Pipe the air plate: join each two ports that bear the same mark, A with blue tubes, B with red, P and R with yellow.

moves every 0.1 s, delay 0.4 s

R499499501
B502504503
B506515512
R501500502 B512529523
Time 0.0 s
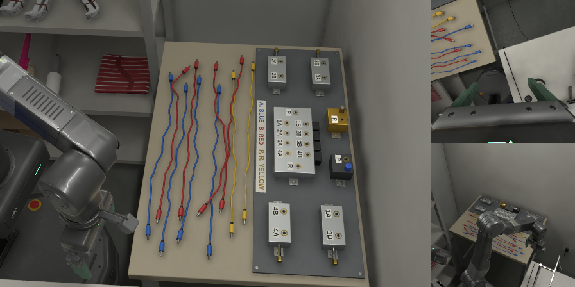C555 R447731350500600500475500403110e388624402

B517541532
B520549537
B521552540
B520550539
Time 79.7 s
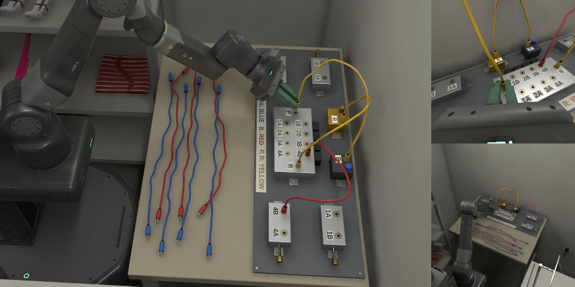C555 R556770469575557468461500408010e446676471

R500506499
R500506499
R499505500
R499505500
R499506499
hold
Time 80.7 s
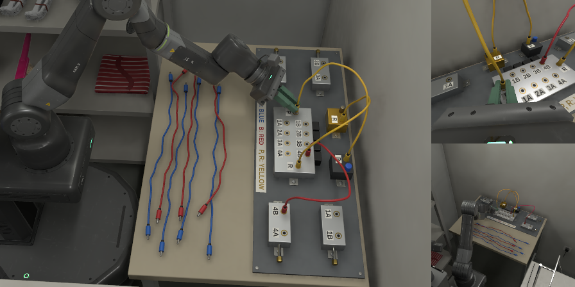C555 R556774469576557468461500408010e449678471

R498516500501500503500
R498516500501500503500
R498518500502500504500
R498520500502500506500
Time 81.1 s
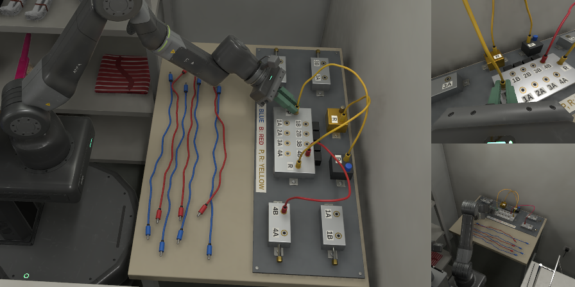C555 R556775469576557468461500408010e449678471

R498521500
hold
hold
R499510499501499503500
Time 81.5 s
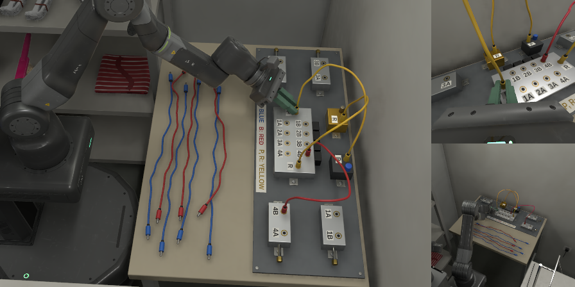C555 R556776469576557468461500408010e450679471

R499500499500499501500
R499498499
hold
hold
hold
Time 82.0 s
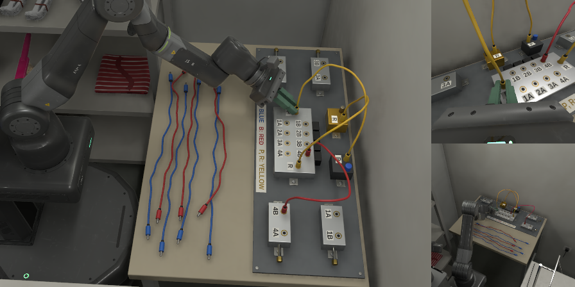C555 R556776469576556468461500408010e450679471

R499499500
R499501500500500499510
hold
hold
hold
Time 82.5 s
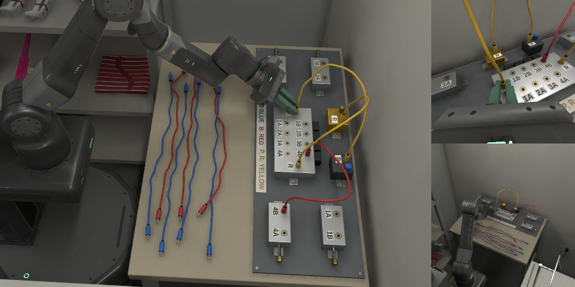C555 R556776469576557469462500408010e450679471

R498498500
R495493501500500501500
R490486503501500502500
R482478507503499507500
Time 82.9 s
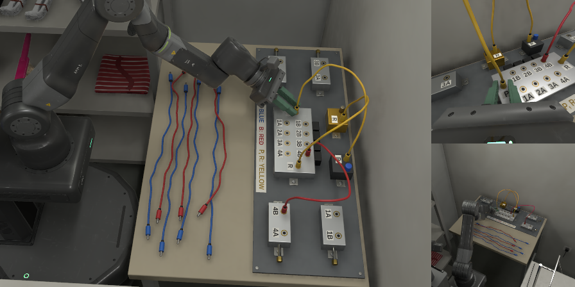C555 R556776469576557468462500408020e450679471

R475473509504498512500
R471476511505497514500
R470484512506496516500
R471490508506494517500
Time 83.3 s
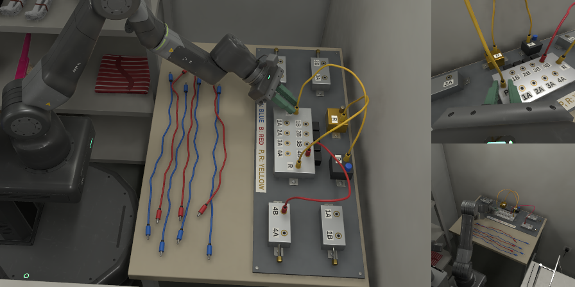C555 R554773470575558469462500408020e447676471

R472493504505493517500
R475496496505492517500
R479498489504491517500
R482500484504491516500
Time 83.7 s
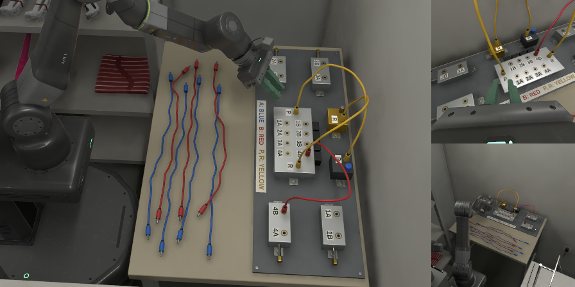C555 R543764474563574477466500406020e433668474

R485501482503491516500
R487501481502490516500
R488502481502490516500
R488503480501490516500
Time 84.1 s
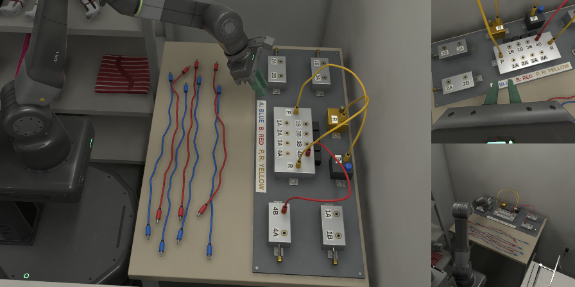C555 R532762473544589490478500402020e427664471

R489502478500489515500
R489502478499489515500
R489502477499489515500
R489503477498489515500
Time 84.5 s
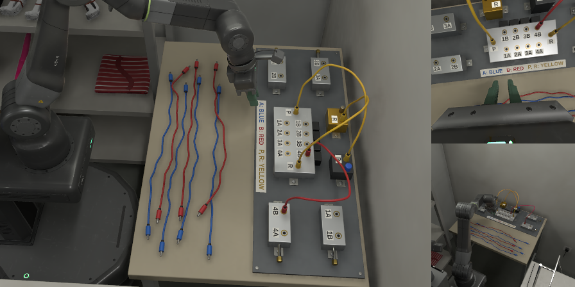C555 R526763465522597499493500400020e430665466

R488503477498489514500
R488503477497488514500
R488503476496487513500
R488504475496488513500
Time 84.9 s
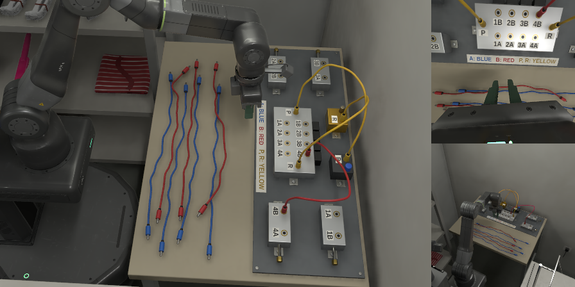C555 R522764456499600500510500401020e437669463

R487503474495488513500
R487503474495487512500
R487503475494486511500
R486503473494486511500
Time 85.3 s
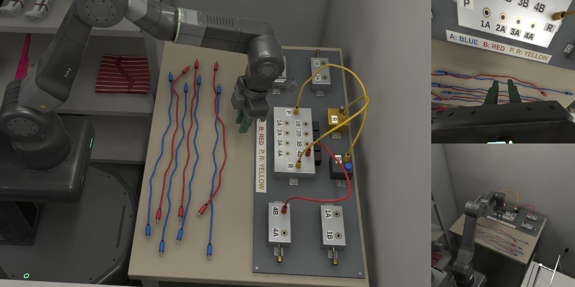C555 R517765445479597494529500404020e444673460

R486504473493486511500
R486504472493486510500
R486503472493486509500
R486504472492485508500
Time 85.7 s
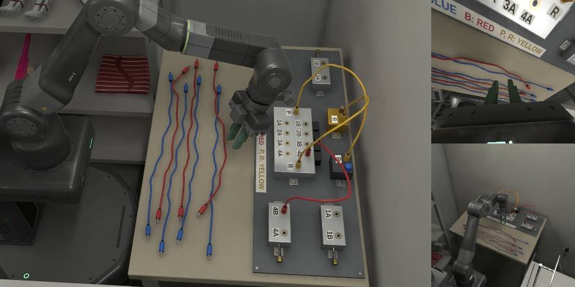C555 R512767434464591480547500412020e449677459

R486506471492485507500
R486510471492486506500
R486514473493487506500
R490516483496491504500
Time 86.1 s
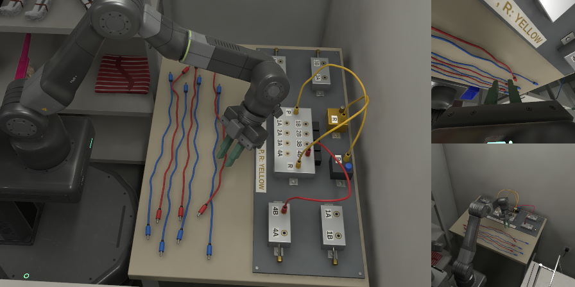C555 R506769421456582463565501424020e451679457

R496515493498496501500
R499509499
R499503500
hold
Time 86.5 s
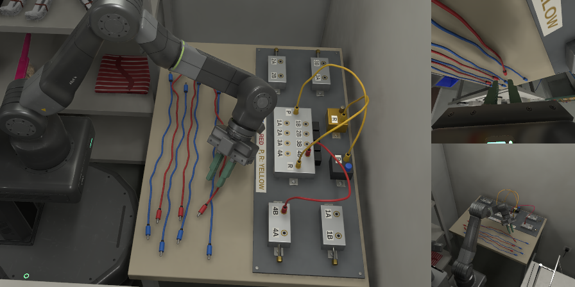C555 R500773409458572445580500440020e451679456

hold
hold
hold
hold
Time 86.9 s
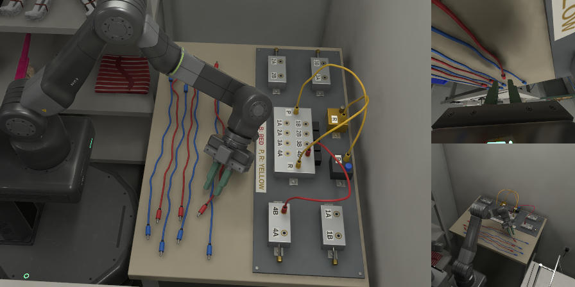C555 R499778407459571442582500443020e453680455

R500500501
hold
R499499501
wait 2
R492505491500498500500
R485510482500497500500
